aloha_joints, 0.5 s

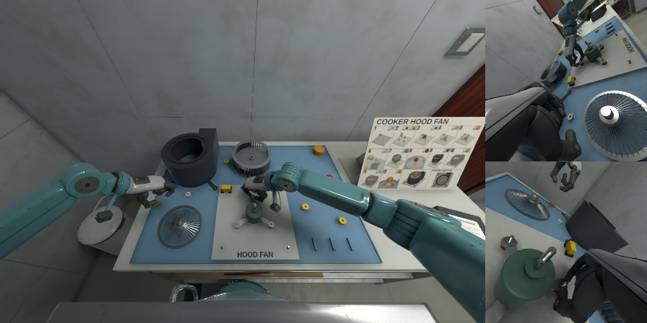R joints 50 30 -72 95 49 -49 4, 451 -41 826, 0 0 -100, 54 84 0, 6, tips 18 31 107, 18 60 108, 6 44 64. L joints 13 61 -21 117 71 -57 -20, 398 274 903, 0 0 -100, -63 78 0, 16, tips 17 -25 107, 17 -69 108, 6 -44 74. Torso joints 350. Base. Head 0 49. Camera 132 0 1403, 66 0 -75, 0 -100 0
[0.221, 1.071, -0.371, 2.049, 1.246, -1.000, -0.356, 0.17, 0.017, -0.025, 0.107, 0.017, -0.069, 0.108, 0.006, -0.044, 0.074, 0.867, 0.520, -1.259, 1.661, 0.850, -0.861, 0.065, 0.06, 0.018, 0.031, 0.107, 0.018, 0.060, 0.108, 0.006, 0.044, 0.064, 0.350, 0.000, 0.000, 0.000, 0.000, 0.851]

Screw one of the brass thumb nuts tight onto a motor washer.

[0.221, 1.071, -0.371, 2.049, 1.246, -1.000, -0.356, 0.17, 0.016, -0.025, 0.107, 0.017, -0.069, 0.108, 0.006, -0.043, 0.073, 0.884, 0.532, -1.248, 1.702, 0.858, -0.897, 0.083, 0.17, 0.017, 0.025, 0.107, 0.017, 0.069, 0.107, 0.006, 0.043, 0.072, 0.350, 0.000, 0.000, 0.000, -0.003, 0.852]
